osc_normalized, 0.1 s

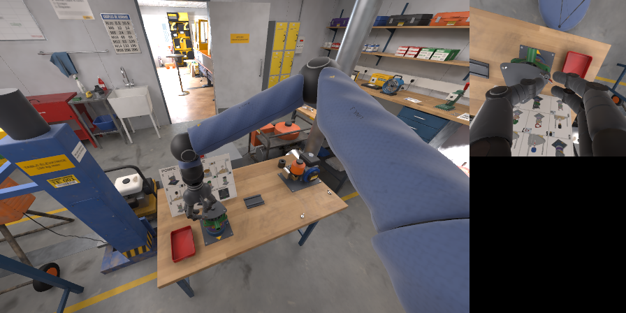R 525 152 249, 0 0 -100, -52 86 0, 13, tips 0 -18 173, 15 18 176, -15 17 176. Base. Camera 143 0 883, 77 1 -63, 2 -100 0

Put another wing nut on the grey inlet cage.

[0.039, -0.141, 0.000, 0.027, -0.036, -0.079, 0.68, 0.000, -0.039, 0.016, 0.000, 0.030, 0.013, 0.000, 0.033, 0.013, 0.000, 0.000, 0.000]
